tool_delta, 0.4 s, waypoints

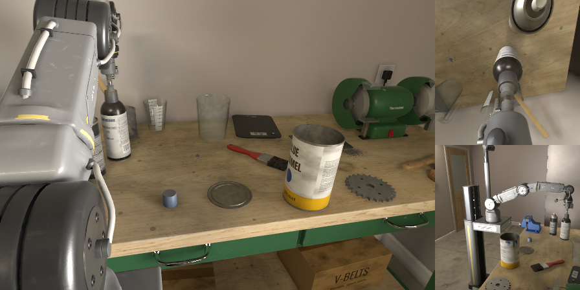R -294 247 804, 0 100 0, -97 0 -23, 40. Base. Camera 1357, 2 45 89, 100 -4 0

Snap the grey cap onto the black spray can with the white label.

R549474484500500500500 B500500500
